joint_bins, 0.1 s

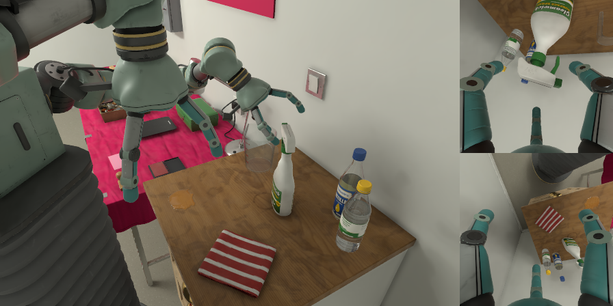R joints 119 10 -86 82 -108 128 121, 452 7 425, 0 0 -100, 0 100 0, 142, tips 0 -82 147, 71 41 147, -71 41 147. L joints 53 61 -29 114 -159 106 146, 571 405 282, 68 4 -73, -61 57 -55, 118, tips 0 67 147, 58 -33 147, -58 -33 147. Torso joints 485. Camera 662 -305 675, -26 78 -56, 95 30 -2

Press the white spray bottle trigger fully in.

128 128 128 128 128 128 128 255 128 128 128 128 128 128 128 128 128 130 124 125 121 125 126 126 164 128 120 129 119 133 128 137 133 128 128
